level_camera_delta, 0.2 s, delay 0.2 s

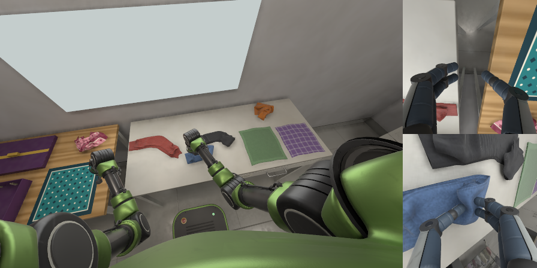R 22 858 407, 57 81 13, 79 -58 17, 16, tips 0 -17 145, 12 16 147, -12 16 146. L -522 818 244, 0 100 0, -99 0 -15, 42, tips 0 30 145, 12 -29 147, -12 -29 147. Base. Head -11 57. Camera 1701, 0 84 54, 100 0 0

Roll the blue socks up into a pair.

R498501500499500504515t500489500i500511500m500511500 L500500500500500500501t500500500i500500500m500500500 B500500500
